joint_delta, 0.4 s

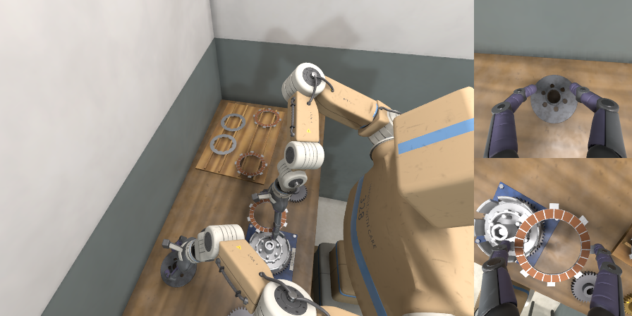R joints 120 8 -107 118 -66 4 -92, 358 -82 99, 22 8 -97, 36 -93 1, 126, tips 0 -77 145, 0 76 146. L joints 106 -3 -124 60 -50 -9 -111, 639 104 86, 64 1 -77, 2 -100 0, 54, tips 0 36 146, 0 -35 147. Torso joints 442. Base. Camera 360 302 896, 14 -60 -79, -99 -16 -5

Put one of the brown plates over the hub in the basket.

R485381523392528522377496t500507503i500490504 L500500500500500500500499t500499500i500500500 B500500500
